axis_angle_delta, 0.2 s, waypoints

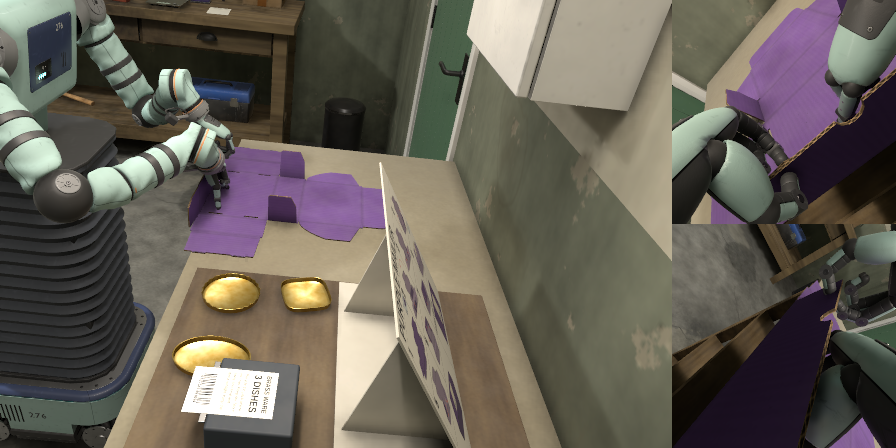R 476 -34 11, 25 2 -97, -1 100 2, 59, tips 13 -10 102, 13 87 104, 5 37 62. L 444 71 53, 0 0 -100, -100 -9 0, 1, tips 14 -28 89, 16 -46 89, 5 -36 57. Base. Camera 718 -1155 657, 3 85 -53, 99 3 10

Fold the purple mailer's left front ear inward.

right position: -0.1 -0.2 -1.2; rotation: -0.90 0.32 0.29 1.4; gripper: 4.5; thumb: 0.3 0.3 0.1; index: 0.7 -1.3 0.3; middle: 0.0 -0.1 0.0
left position: 0.5 0.1 1.1; rotation: -0.15 0.99 -0.07 0.1; gripper: 0.2; thumb: -0.1 0.2 -0.1; index: 0.0 -0.1 -0.3; middle: 0.0 0.0 0.2
base: 0.0 0.0 0.0
